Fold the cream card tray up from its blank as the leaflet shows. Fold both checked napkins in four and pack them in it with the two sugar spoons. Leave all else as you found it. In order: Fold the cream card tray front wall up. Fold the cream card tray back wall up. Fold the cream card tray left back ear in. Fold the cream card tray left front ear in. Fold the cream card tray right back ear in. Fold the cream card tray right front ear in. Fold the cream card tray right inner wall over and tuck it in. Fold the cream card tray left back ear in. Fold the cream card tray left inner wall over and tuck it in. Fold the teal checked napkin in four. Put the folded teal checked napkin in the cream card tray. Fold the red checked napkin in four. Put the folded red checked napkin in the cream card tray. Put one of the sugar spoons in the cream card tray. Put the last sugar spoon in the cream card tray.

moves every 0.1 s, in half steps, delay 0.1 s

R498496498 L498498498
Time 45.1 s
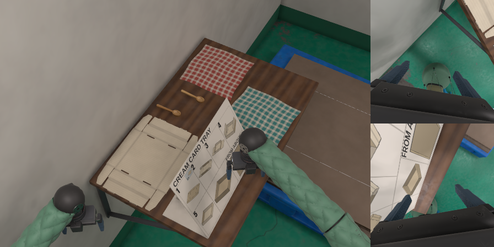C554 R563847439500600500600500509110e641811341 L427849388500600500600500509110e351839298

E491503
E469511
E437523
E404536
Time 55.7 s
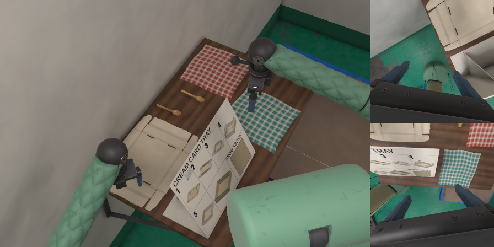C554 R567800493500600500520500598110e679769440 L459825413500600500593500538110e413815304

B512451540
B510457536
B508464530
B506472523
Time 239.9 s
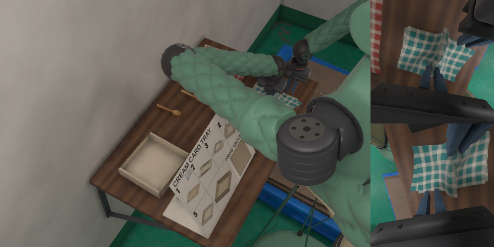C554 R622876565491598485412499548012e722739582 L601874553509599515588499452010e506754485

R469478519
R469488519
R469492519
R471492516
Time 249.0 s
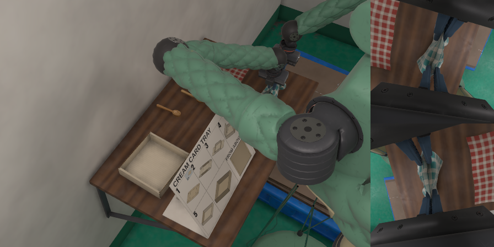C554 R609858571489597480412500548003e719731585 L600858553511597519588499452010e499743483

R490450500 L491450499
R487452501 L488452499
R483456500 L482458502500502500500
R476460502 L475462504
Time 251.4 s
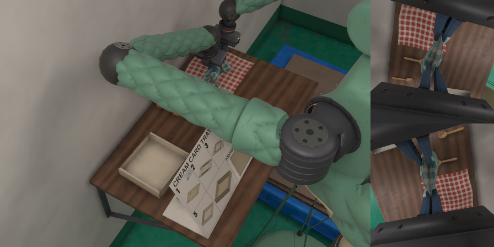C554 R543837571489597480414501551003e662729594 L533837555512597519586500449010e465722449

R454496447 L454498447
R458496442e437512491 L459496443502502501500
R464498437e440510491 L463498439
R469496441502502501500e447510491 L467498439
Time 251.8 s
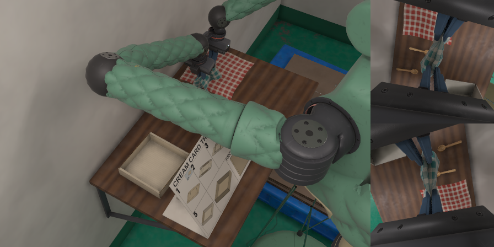C554 R534837560489597480414501551003e652730592 L524837544511597520586501448010e459720437

R480498459e463512493 L480498459
hold
hold
L503500500
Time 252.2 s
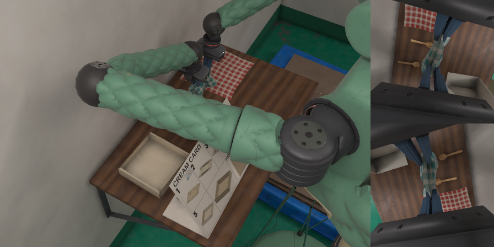C554 R530837554489598481415500552003e649730592 L520837537511597520586501448010e457720433

hold
hold
hold
R501496498 L502496497
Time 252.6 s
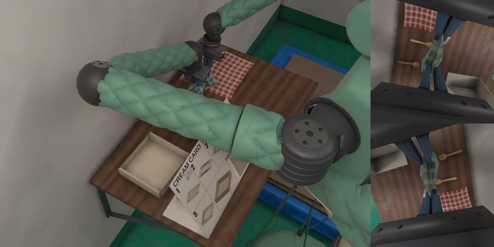C554 R530837554489597481414500552003e649730592 L520837537511597520586501448010e457720433

hold
L501498498
hold
hold
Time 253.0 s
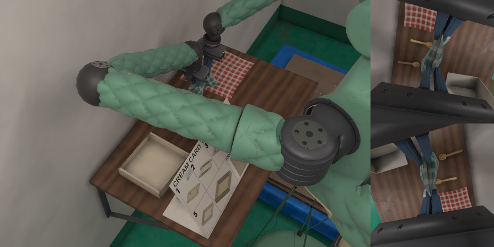C554 R530837554489597481414500552003e649730592 L520837537511597520586501448010e457720433

hold
hold
hold
hold
R489496467500500497500 L487498466495500496500
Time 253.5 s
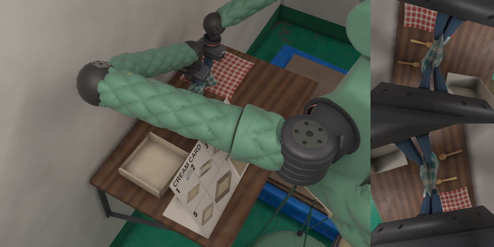C554 R530837554489597481414500552003e649730592 L520837538511597520586501448010e457720433

R477498436497500493500 L474498434492502494500
R469498420500500490500e424512482 L466498418490502493500e477504444
R468496422500500490500e422510481 L467500417490502493500e484500447
R471496424497500490500e426510479 L467500419489500495500
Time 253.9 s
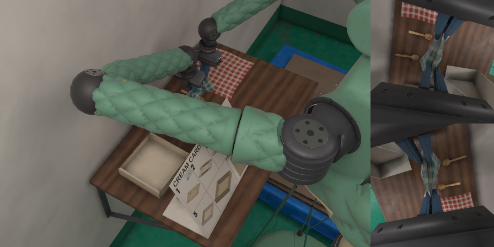C554 R525837542493598480415505552003e637731589 L515837525515598514585494448010e452719420

R474500427497502490500 L470500422489500495500
R476500428497502490500 L472498426491502496500
R476500428497500490500 L474500424491502496500
R474498430499500492500e430516471 L471498424491502496500e491502444
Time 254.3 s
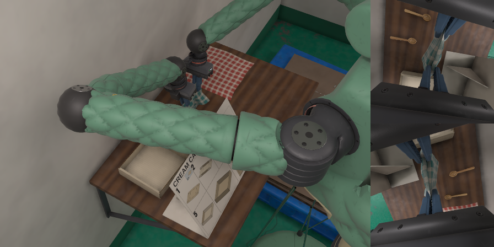C554 R519838526501598478416512552003e624733585 L508838509519598508584488448010e448718406

R472496426499500492500e427514467 L470498422489502495500e487500446
R474496427497500490500e429516466 L472498423489502495500e492502447
R474498427497500490500e433520464 L472500423489502495500e490504446
R476500431496500492500e435522463 L474500427492502494500e498506444
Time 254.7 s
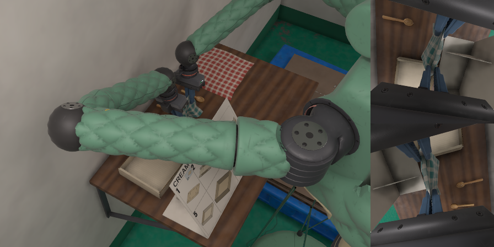C554 R513838511508597477417519552003e609734578 L501838492524597501583480448010e446717391

R479500430494500491500 L478500428493500493500e497510443
R486500433494502491500 L485502432493500493500e498520444
R491500434496502492500 L488502435493502493500e499534433
R496500438495500494500 L493502435493502493500e501534437
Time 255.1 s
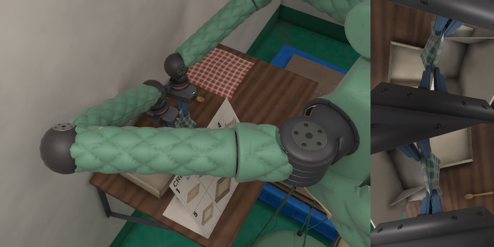C554 R508839496514595473419526552003e599737572 L496839477529596496581473448010e445720376

R496500440493500493500 L494500436494500491500
R496502440494502491500 L497502439494500491500
R497502439494502491500 L496502440493502493500
R497502439493500493500 L496502438493502493500
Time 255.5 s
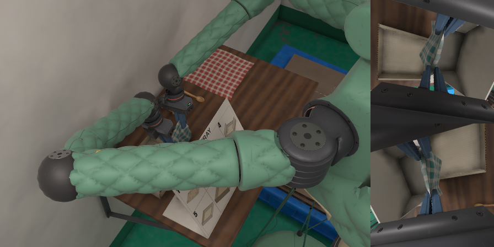C554 R506839483520593469421533551003e592742566 L495839464535593492579466449010e446722363

R497502439493500493500 L496502438493500493500
R499502440494502491500e463524463 L497502439493500493500e507504463
R498502444496502492500 L497502443493502493500e505504469
R499498464 L500500463e502500487
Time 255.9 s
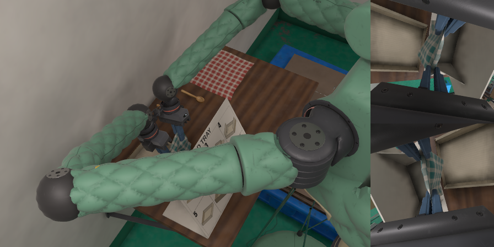C554 R505840469525590465424541550003e585746560 L493840451541591488577459450010e448723352

R502498487498500499500 L502500487498500499500e500506500
Le499506509
hold
L503496500
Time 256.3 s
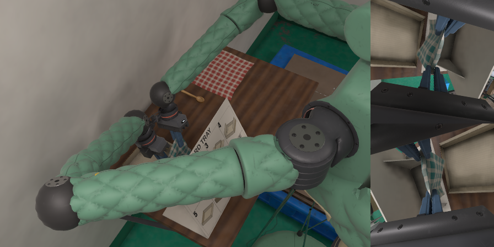C554 R505841466526590464424542550003e585746559 L493841448542590487576457451010e448723351

R503496500
hold
hold
hold
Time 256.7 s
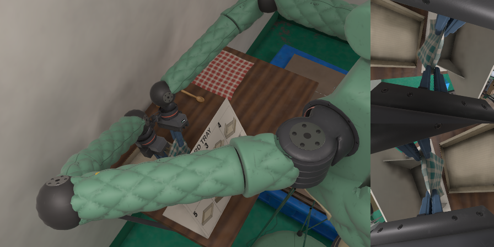C554 R505841466526590464424542550003e584746559 L493840448542590487576457451010e448723351

hold
hold
hold
R515502493 L513502492498500499500
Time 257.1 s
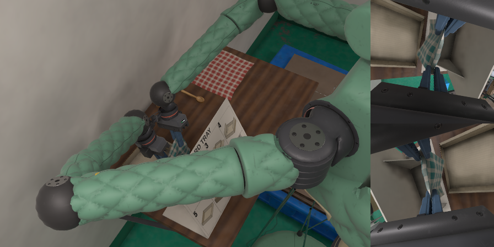C554 R505841467526590464424542550003e584746559 L493841448542590487576457451010e448723351

R522506486498500499500 L522508486
R525510486 L525512483498500499500
R521514488498500496500 L521512485498500499500
R516518492 L516518492498500496500
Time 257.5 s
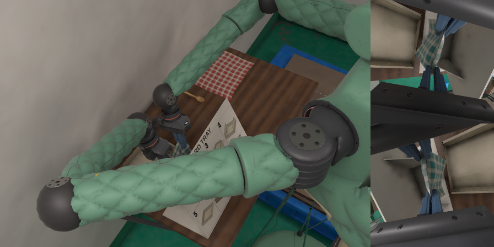C554 R508843464527589464425543550003e586749559 L497843446543589486575456451010e448725350

R511522495 L511524495
R506526499498500499500 L507526497498500499500e502536511
R503528500 L503526500498500499500
R502528501497500498500 L500528500
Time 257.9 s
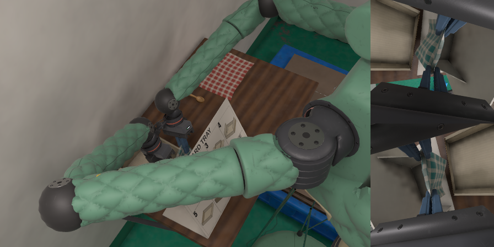C554 R510848463529588462425545549003e586753558 L498848445545588485574454452010e449730351

R498526503e488522482 L495526504498500499500
R491524509502500501500e486516482 L491524506500500500500
R486520512e486514482 L485522511502500504500
R481520516504500505500 L479520515504500505500
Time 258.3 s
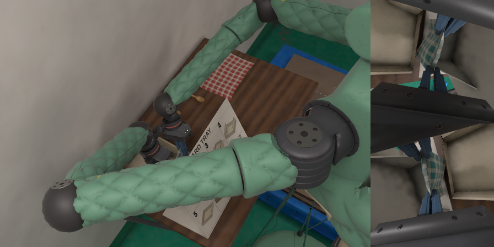C554 R508854464529588462426546549003e585756556 L496854446546588485574453452010e448733354

R478518516504500505500 L478518516503500507500
R477518518504500505500 L475518517503500507500
R475518517504500505500 L475518517504500505500
R474518518504500505500 L475520517504500505500
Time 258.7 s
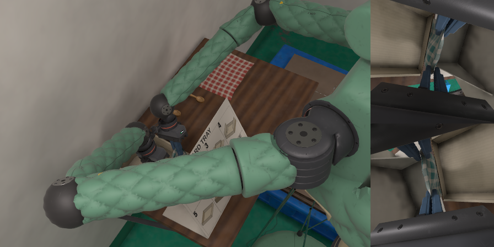C554 R503859468527589464424542550003e583758553 L491859450542590487576457451010e448734357

R477518518504500505500 L477520515504500505500e498510530
R476518520503500507500 L475518517503500507500
R477520518503500507500 L475518517503500507500
R478520516504500505500 L478520516503500507500
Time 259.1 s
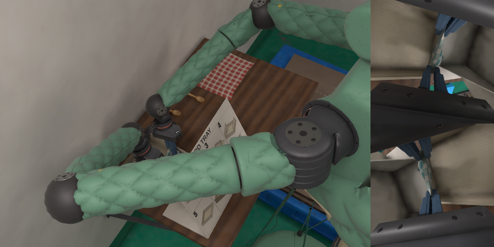C554 R497864472523591466423539550003e582760551 L485864453539591489577461450010e448735361

R477520515505500506500e480512476 L478520516504500505500
R478520516505500506500e482512477 L477520515504500505500
R478520516504500505500e483514475 L478520514505500506500
R478520516504500505500e484518474 L479520515504500508500
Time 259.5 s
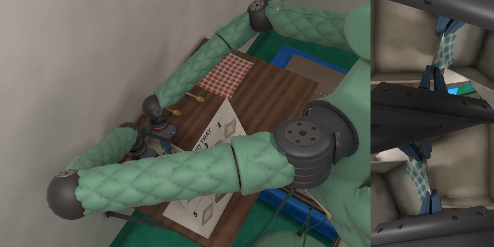C554 R492869475520593469421534551003e580761548 L480869457536593491579465449010e448738364

R478518516504500508500 L479520515503500507500
R481518516 L479520515503500507500
R481518516504500505500 L479518515504500505500
R483516513505500506500 L483516513504500505500
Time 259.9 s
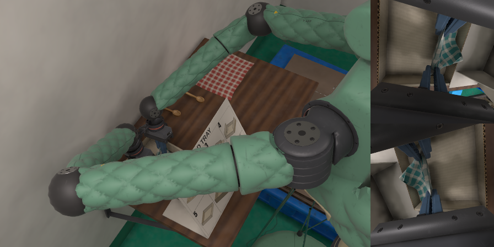C554 R486874479517594470420530552003e578763546 L474874460532595494580470448010e448740367

R485514511505500506500 L485514511503500507500
R486514509503500507500 L486514509504500508500e500510527
R487512511503500507500 L486514509
R487512511504500505500 L487512511504500505500
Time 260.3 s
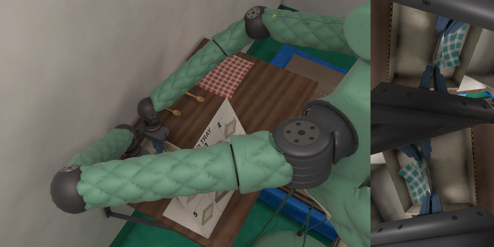C554 R483878481512595473419525553003e578765544 L471878463528596496581474447010e448741370

R487512511505500506500 L489512509503500507500
R487512511505500506500 L487514508504500508500
R487512511503500507500 L487514508504500505500
R489512509504500505500 L489512509504500505500
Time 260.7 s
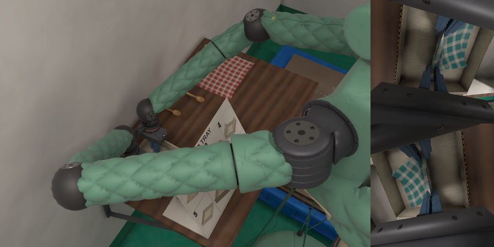C554 R479881483509597476418521553003e577767542 L467881465524597499582479447010e448743372

R490512510504500505500e488512476 L489510509504500505500
R495506506 L494506505
L499500502500500503500
hold
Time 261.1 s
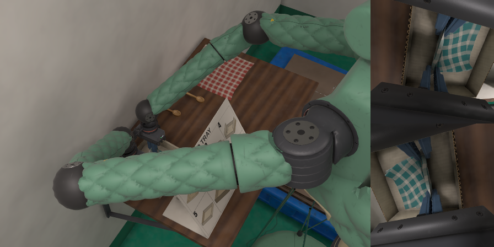C554 R477883485506597477417518553003e576767541 L465883466522598501582481447010e448743373

hold
hold
hold
R502496501502500501517 L503496500500500500512
L502496501
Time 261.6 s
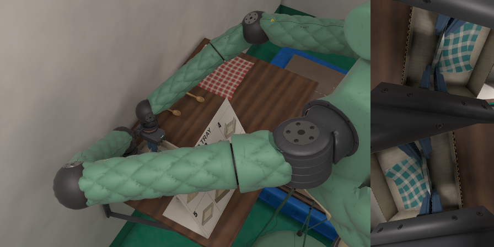C554 R477883485506597477417518553003e576767541 L465883466522598501583482447010e448743373

R500496500 L500496500
R500494500 L500494500
R496488502 L498490503
R494484505 L494486505
